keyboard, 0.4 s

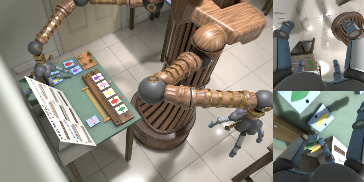R -481 1345 941, 14 97 -20, 55 -24 -80, 3, tips 0 -11 179, 145 0 159, 0 11 180, -146 0 158. L 514 1038 484, 0 100 0, -95 0 32, 195, tips 0 110 179, 110 0 179, 0 -110 179, -110 0 179. Camera 1383, 5 83 56, 100 -6 0

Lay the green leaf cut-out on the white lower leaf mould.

R> r18 x3 index -4 0 3 ring 4 0 3
